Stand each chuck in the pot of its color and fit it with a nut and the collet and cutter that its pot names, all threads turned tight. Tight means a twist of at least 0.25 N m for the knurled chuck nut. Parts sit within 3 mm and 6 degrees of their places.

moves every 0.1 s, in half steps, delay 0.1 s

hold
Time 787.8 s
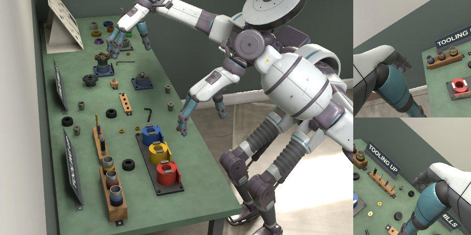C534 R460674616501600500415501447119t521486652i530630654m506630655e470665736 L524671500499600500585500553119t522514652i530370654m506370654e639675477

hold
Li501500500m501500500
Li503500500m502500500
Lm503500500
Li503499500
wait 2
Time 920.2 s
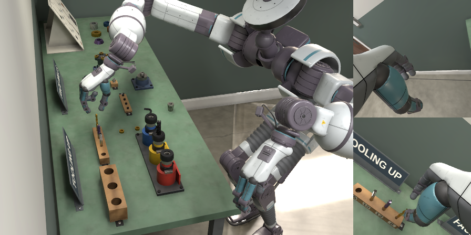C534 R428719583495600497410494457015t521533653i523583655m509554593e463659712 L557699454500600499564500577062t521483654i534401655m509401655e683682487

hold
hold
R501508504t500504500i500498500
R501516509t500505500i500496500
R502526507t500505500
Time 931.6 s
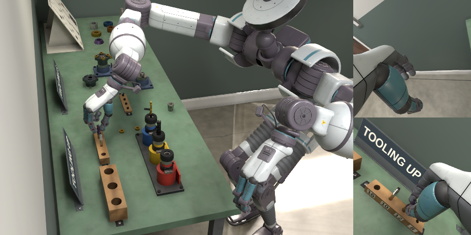C534 R432734572495600498413494452000t521544653i524573655m509554593e460669702 L557699454500600499564500577062t521483654i534401655m509401655e683681487

Rt501511496
R500498500m500500496
R500490500t501510497m500500496
R500480500m500500496
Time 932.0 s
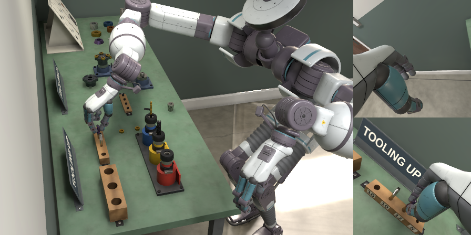C534 R432734572495600498412494452000t521546652i525573655m509554587e460669702 L557699454500600499564500577062t521483654i534401655m509401655e683681487

R500462500m500500496
R503446499500498500500e505472504 Le500502500
R508430494500494500500m500500496e508462503
R519418488500488500500
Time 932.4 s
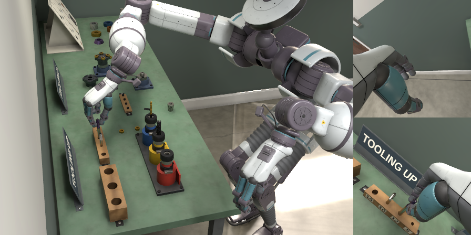C534 R433725572495600497413494451000t521546653i525573655m509554583e460666703 L557699454500600499564500577062t521483654i534401655m509401655e683681487

R540414472500482500500
R563420454500476500500m500501498
R582436438500474500500
R592456431500474500500e504466446
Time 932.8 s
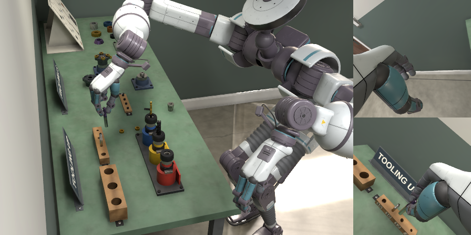C534 R445707563495600496422494437000t521546653i525573655m509554580e462657698 L557699454500600499564500577062t521483654i534401655m509401655e683682487

R598470427500474500500m500502499
R598478427500474500500
R599482425501472498500
R599482425501472498500e506484428
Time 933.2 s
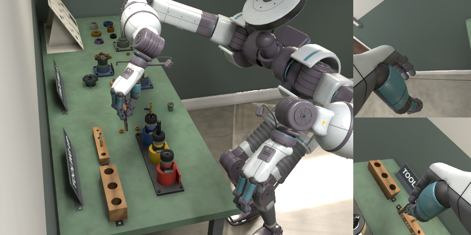C534 R466701547496600496436494423000t521546653i525573655m509556579e463652684 L557699454500600499564500577062t521483654i534401655m509401655e683682487

R599482425498474499500e510480429
R600480427498474499500
R595484430500476500500
R587490435500478500500
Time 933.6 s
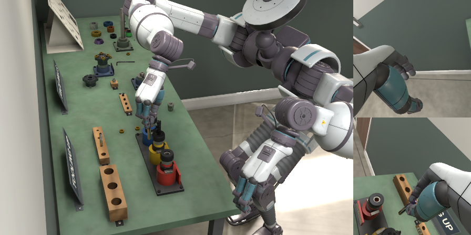C534 R487698531496600495451494413000t521546653i525573655m509556579e465648667 L558699454500600499564500577062t521483654i534401655m509401655e683682487

R569502448499486497500
R547508464499494497500
R524512481e506498477
R511510493
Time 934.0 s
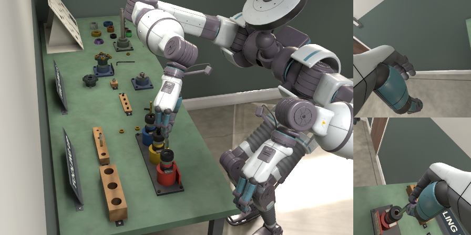C534 R498699523498600495457495410000t521546653i525573655m509556579e467648657 L557699454500600499564500577062t521483654i534401655m509401655e683682487

R502506501
hold
hold
hold
R500500500
